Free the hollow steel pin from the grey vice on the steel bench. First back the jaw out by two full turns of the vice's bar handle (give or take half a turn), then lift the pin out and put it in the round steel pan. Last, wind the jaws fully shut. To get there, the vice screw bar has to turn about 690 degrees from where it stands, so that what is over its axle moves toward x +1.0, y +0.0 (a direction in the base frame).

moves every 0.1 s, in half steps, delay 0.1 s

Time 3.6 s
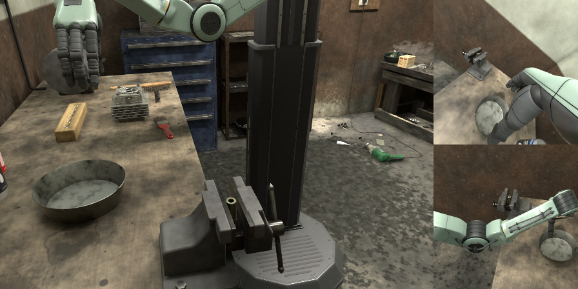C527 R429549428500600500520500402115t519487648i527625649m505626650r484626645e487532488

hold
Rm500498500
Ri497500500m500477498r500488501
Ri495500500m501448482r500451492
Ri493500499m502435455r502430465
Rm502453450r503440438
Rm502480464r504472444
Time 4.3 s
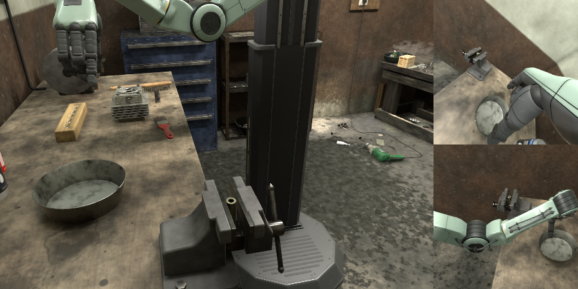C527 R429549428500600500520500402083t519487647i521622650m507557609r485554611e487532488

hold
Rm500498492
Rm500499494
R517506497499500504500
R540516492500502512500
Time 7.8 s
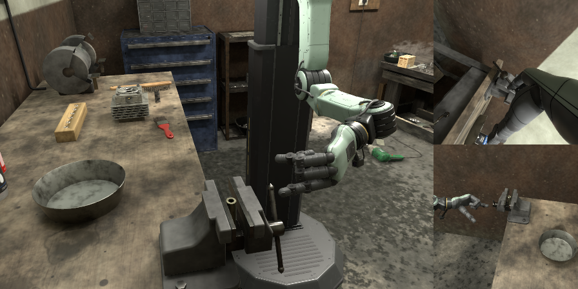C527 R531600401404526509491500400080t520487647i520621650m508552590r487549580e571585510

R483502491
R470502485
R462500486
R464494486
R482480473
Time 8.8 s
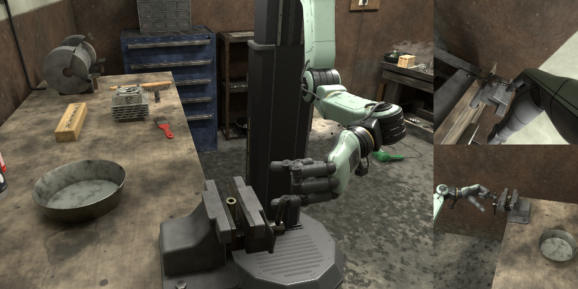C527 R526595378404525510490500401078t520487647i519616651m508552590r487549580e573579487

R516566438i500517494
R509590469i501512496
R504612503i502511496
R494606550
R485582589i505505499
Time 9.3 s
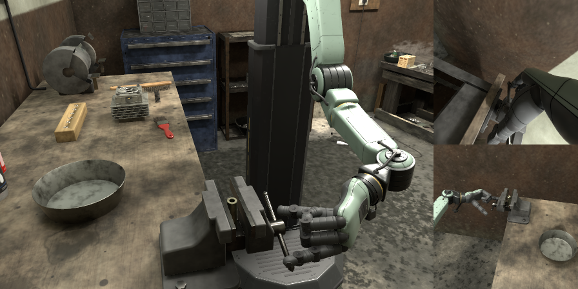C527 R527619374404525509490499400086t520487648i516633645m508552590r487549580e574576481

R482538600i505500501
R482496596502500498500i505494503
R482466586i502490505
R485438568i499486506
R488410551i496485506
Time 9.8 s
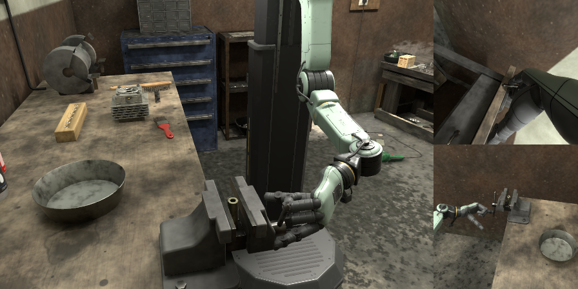C527 R524617396404527508492501400087t520487647i527634645m508552590r487549580e571584506

R496392513i493486505
R504384476i490488503
R513404433i489492502
R518432400i489500499
R523482396i493507497
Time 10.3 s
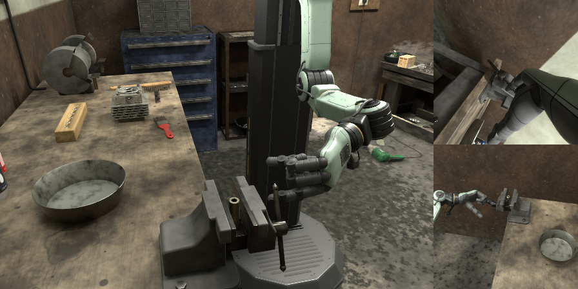C527 R525595387404526509491502400075t520487647i521610652m508552590r487549580e572582496

R521522406i495513496
R519548422i497515495
R515572448i499518495
R508594473i501515495
R500604510i502514495
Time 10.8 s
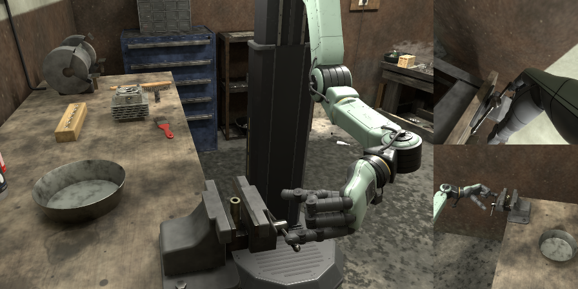C527 R529609370404525510490499401081t520487647i515623648m508552590r487549580e575574478

R491600555i503510497
R486574587i504506498
R482530596i506501500
R480496594i505495503
R482464582i503490505
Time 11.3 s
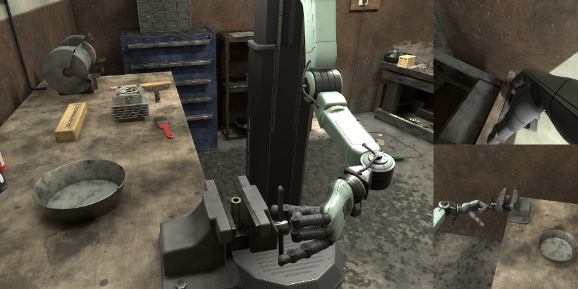C527 R526623389404527508492500400090t520487647i522640642m508552590r487549580e572582497

R487434567i500485507
R490418547i498482507
R492416525i495482506
R495424507i494486504
R499444496i493492502
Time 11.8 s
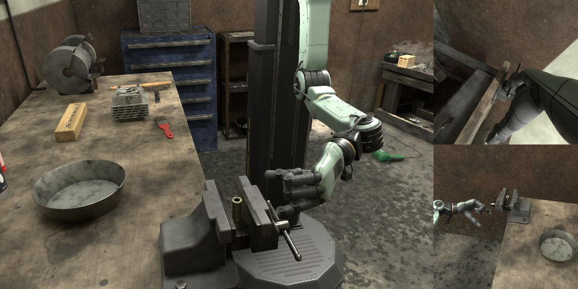C527 R525606399404527508492502400078t520487647i525617651m508552590r487549580e571585510

R501464492i495501499
R501484494i494506498
Ri494508497
Ri495510496
Ri497511496
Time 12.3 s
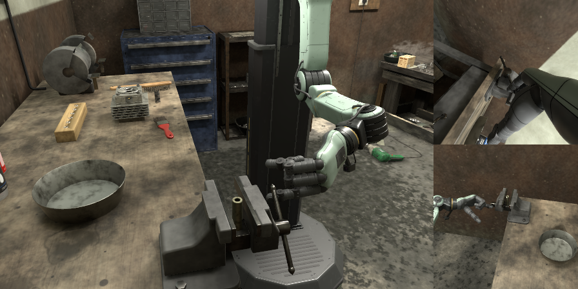C527 R525601398404526509491501400078t520487647i518616651m508552590r487549580e571585508

Ri499510497
Ri500510497
R512498500t500503501i502500500
R536498504t500506501i502492501
R544488503501498494500t500509501i502488501
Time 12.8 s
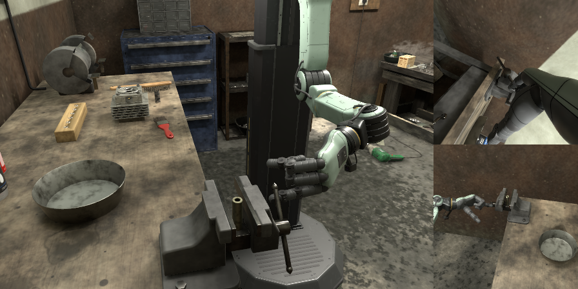C527 R528601398404526509491500400076t520490648i518617651m508552590r487549580e571585508

R525470498503494480500t500510500i501492499
R504454490503492468500t500511500
R492448487504490464500t500511500i500496499
R488446484506490464500t500511500i500494500
R487448482506490466500t500511500i500491500
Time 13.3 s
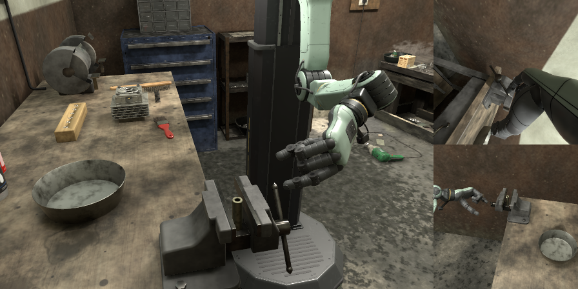C527 R531592396412547504498505400056t520505649i519607650m508552590r487549580e571584506

R485452479504490466500t500511500i500489500
R482458477504492466500t500511500i500489500
R474462471504492464500t500510500i500489500
R469470467504490464500t500509500i500489500
R461478463504490466500t500507500i500495500
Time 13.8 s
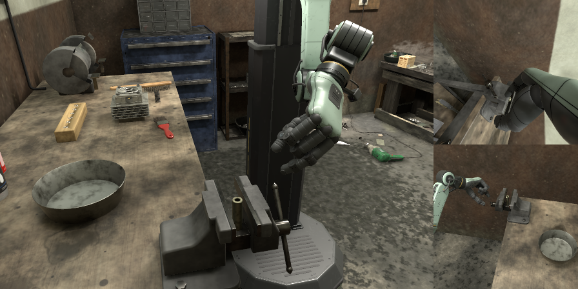C527 R526581388434575498511508401029t520522649i520589650m508552590r487549580e564579489

R456486460506490466500t500502500i500496500
R453490456506490464500t500502500
R451494453504490464500t500503499i500494499m500500499r500500499
R449496455504490466500t499500500i500499500m500501500
R451498455504490466500t500502500i500499500
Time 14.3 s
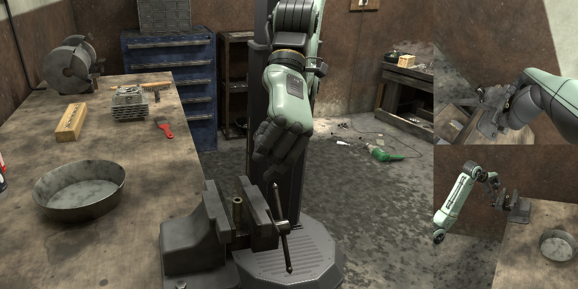C527 R515579377459591498522508403022t520527648i520584649m508552589r487549580e553572475

R451498453502490464500t500507499i500494499m500500498r500500498
R449498453502492464500t500501500i500499500m500500501r500500501
R456504462504492466500t500498500i500501500m500500501
R471514477504490466500
R486516490503492472500
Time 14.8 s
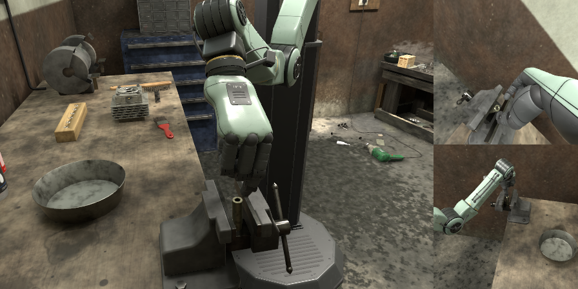C527 R504580366491600500533503406021t519528648i520584650m508552589r487549580e534557462

R496510497
hold
hold
hold
hold
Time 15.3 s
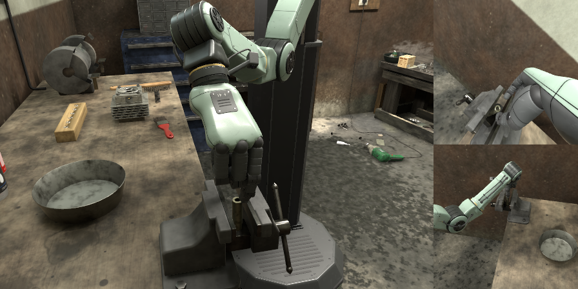C527 R503581365500600500535500406022t519527648i520585650m508552590r487549580e530553461

R500518502t500501500
R502534502t500505500i500497500
R502540502
R500534500i500497500
R500524502t500503500i500497500
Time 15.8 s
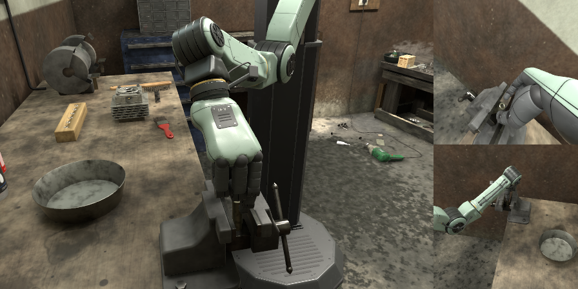C527 R503588365500600501535501406017t520531648i520583650m508552590r487549580e531555462

R500514502t500503500i500497500
R502508500t500503500i500497500
R502504500t500503500i501496500
Rt500503500
Rt500503500i501496500
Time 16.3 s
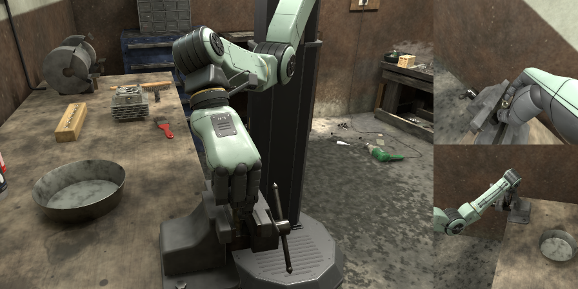C527 R503591365500600500535500406012t520535648i520579650m508552590r487549580e531556463

Rt499503500i500496500
Rt499503500i500496500
Rt500503500i501495500
Rt500504500i500495500
Ri501494500
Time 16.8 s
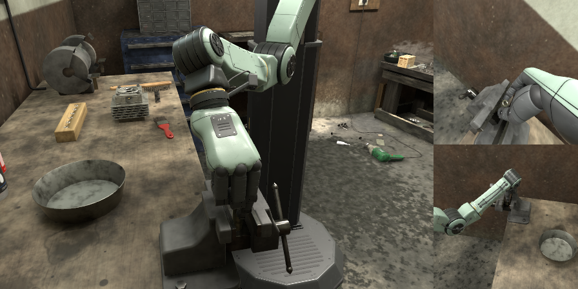C527 R503591365500600500535500406005t519540648i521575650m508552590r487549580e531556463

Rt500501500i501494500
Rt501502499i501496498m500500499r500500499
Rt501505499i501495498m500500496r500500496
Rt501506498
Rt500507498i501495499m500500496r500500496
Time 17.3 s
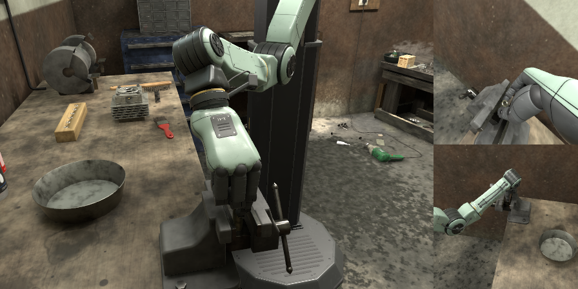C527 R503591366500600500535500406003t520540649i521573650m508553586r487549577e531556463

Rm500500496r500500497
Rt500505499m500500496r500500497
Rm500500496r500501497
hold
hold
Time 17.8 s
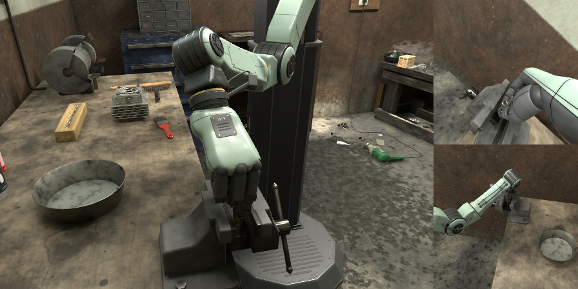C527 R503591366500600500535500406003t519541648i521573650m508553581r487549573e531556463

R500472500
R498442500
R496414499
R489404502500502500500
R465418515500510498500
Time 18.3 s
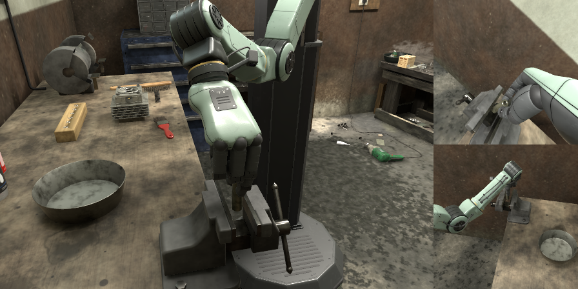C527 R502575366499600500535500406003t519541649i521573650m508553581r487550572e528551460

R441444529500520498500r499500499
R420474544500528500500
R408496552500532500500t501506499
R404510553500534500500
R404516551500536500500
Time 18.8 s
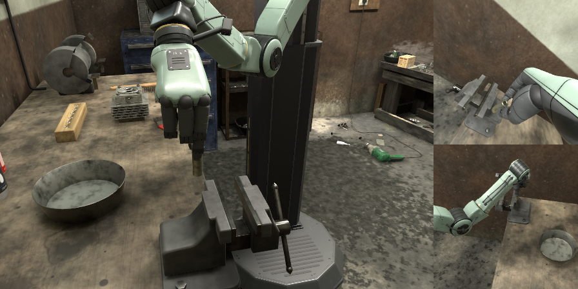C527 R480568377500600499509499400003t520541649i521573650m508553581r486550571e520552466

R406522552502534500500
R406526552502532500500
R407530550500532502500
R407532550500532502500
R407532548500532502500
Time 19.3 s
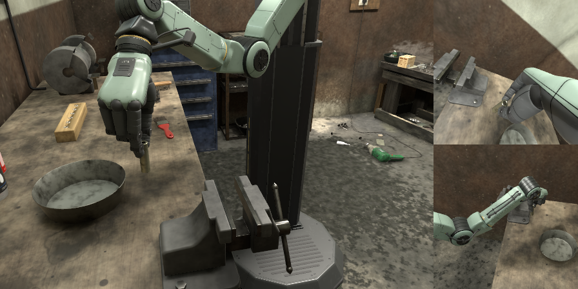C527 R457575390501600500481500402003t520541649i521573650m508553581r486550571e515554473

R407534548502532502500
R409534548502532502500
R409532548500532502500
R413530547500530502500
R420528542500528502500
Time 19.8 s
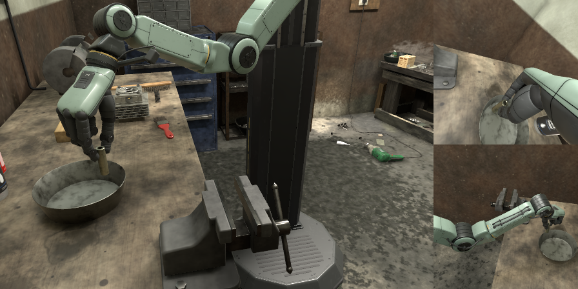C527 R429585404501600500450501414003t520541649i521573650m508553581r486550571e507552481

R438522532500522502500
R458516521500516502500
R478506511
hold
Rt501504499i500495499
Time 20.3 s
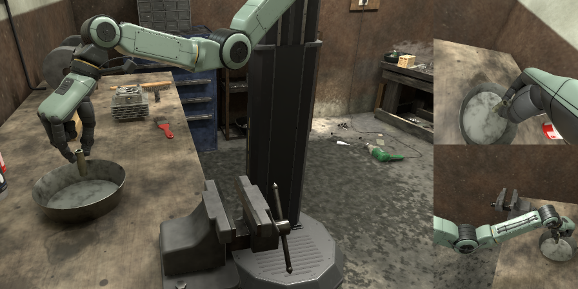C527 R419589410501600500439500420003t520541649i521573650m508553581r486550571e503550483

Ri500496499r500500501
Rm500500501
hold
R500512500
R500532500
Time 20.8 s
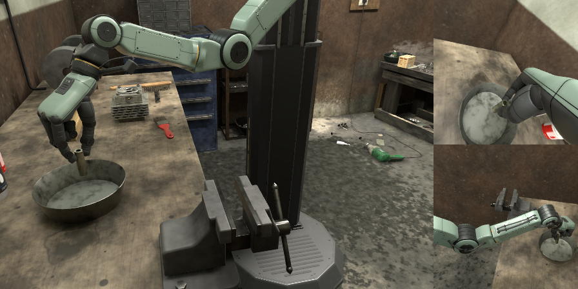C527 R419589410500600500440500420003t520541649i521573651m508553581r486550572e504550482

R500548500
R502558500
R502552500
R502538500
R500524500
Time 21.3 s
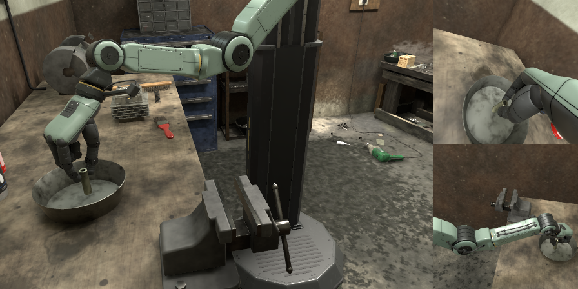C527 R419603409501600500440500420003t520541649i521573651m508553581r486550572e505552483

R500518500
R500510500
hold
hold
R502500500500504500500t500503499i501497499r500500501
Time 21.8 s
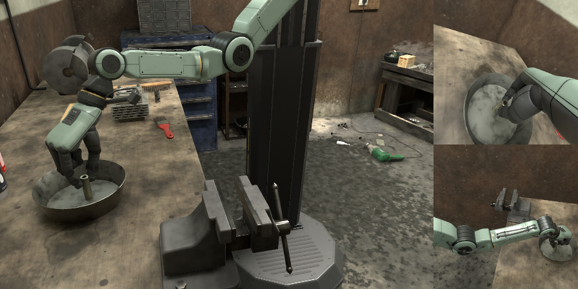C527 R419605409500600500440500420003t520541649i521573651m508553581r486550572e505552483

R502500500500506500500t500501500i500499500r500500501
R500498500500506500500t500499500i500501500r500500499
R500492500500506500500r500500499
R500470500t500499500i500501500
R502444500500502502500t500499500
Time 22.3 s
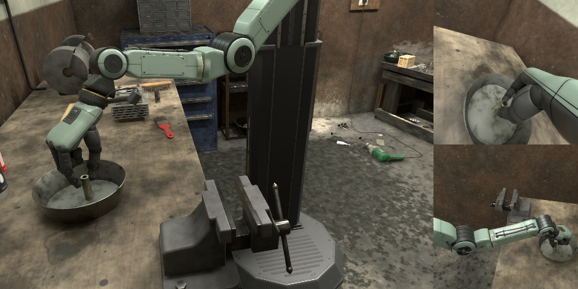C527 R419603409500600500436500423005t520539649i521574651m508553582r486550572e506553483

R516426501501500504500t500497500i499503500
R535424500505496507500t500493500i499506500m500500502r500499503
R555448499508494515500t500491500i499509500m500500503r500499505
R573476498511490522500t500489500i499510500m500501504r501499506
R590494496514488527500t500489499i499510499m500500503
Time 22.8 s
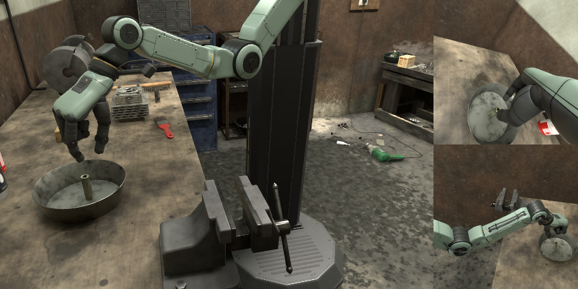C527 R427588409490600503438496422016t520532649i520582651m508553584r486549576e511557483

R600496496516486529500t500489499i500510499m500500503r500500503
R608500497516486529500t500489500i500511500
R608500497515486531500t500489500i500511500m500499503
R608500497515486531500t500488500i500511500
R608502497515486531500t500488500i500511500
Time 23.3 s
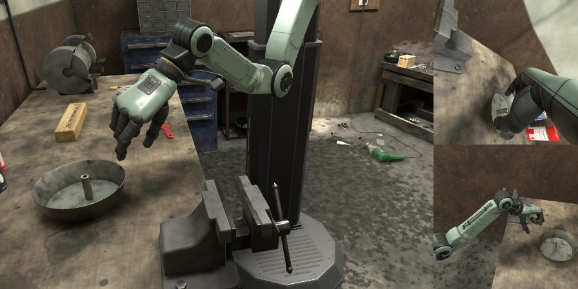C527 R457586409459590512452490413044t519513649i520600650m508552589r486549579e539575489

R608502497515486531500t500488500i500511500
R608502499515486533500t500489500i500511500
R608502499515486533500t500489500i500511500
R608502499515486531500t500489500i500511499
R608502499515486531500t500489499i500510498
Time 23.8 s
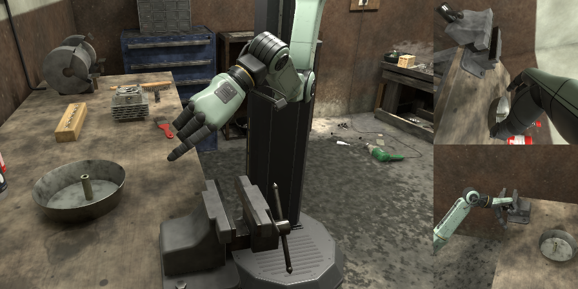C527 R485585409432572516467489406072t519495649i520619650m508552589r486549579e559583501

R606502499515488533500t500492499
R604502499515488533500
R606502499515486531500
R606504499515486531500
R604506499515486533500
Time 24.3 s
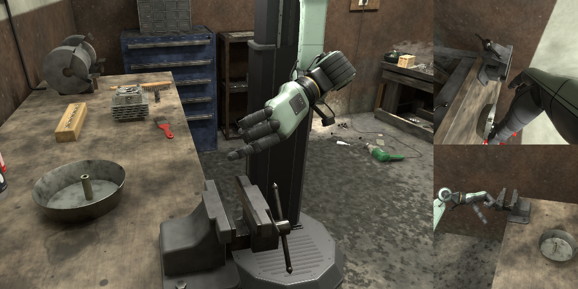C527 R510584409414548514480493402082t519487647i520625648m508552589r486549579e567585510

R597510490513488531500
R587518476512490526500
R568530454509492518500
R548542431
R520542430
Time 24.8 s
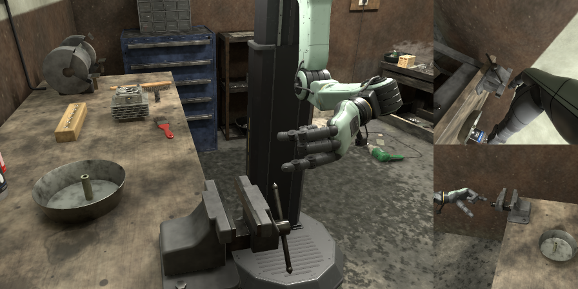C527 R532588402404526509491499400082t519487647i520625648m508552589r486549579e571585511

R491532444
R469518465
R460506485
R466502496
hold
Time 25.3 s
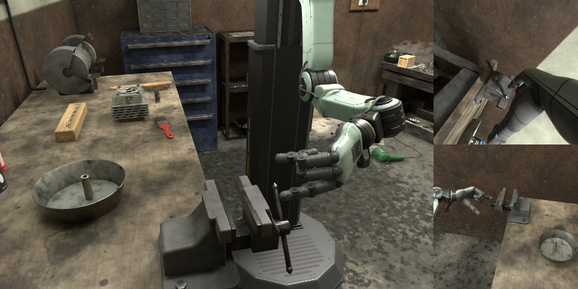C527 R527594391404526509490500400082t519487647i520625648m508552589r486549579e572583500

R498500500
hold
hold
hold
hold
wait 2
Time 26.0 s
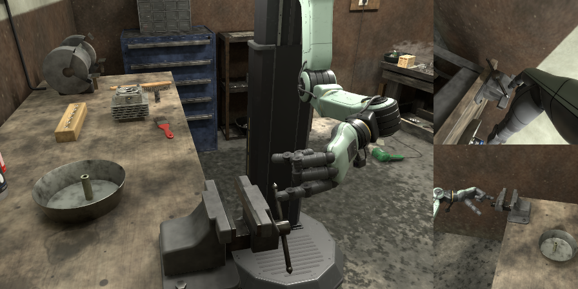C527 R527594390404526509491500400082t519487647i520625648m508552589r486549579e572583500

hold
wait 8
R492516525
R486540548
R485574554
R487606542
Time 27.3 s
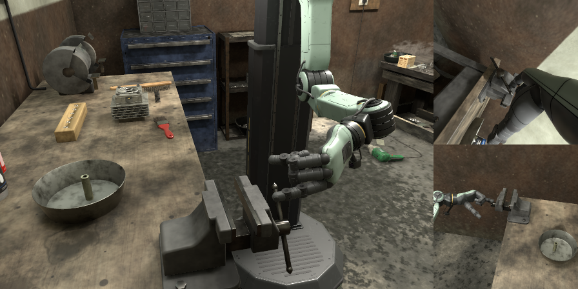C527 R525599396404526508491498400085t519487647i516630646m508552589r486549579e571585509

R495614507i506492504
R503604468i506493504
R508580440i507493503
R515548419506500499500i507499501
R520516404i505504499
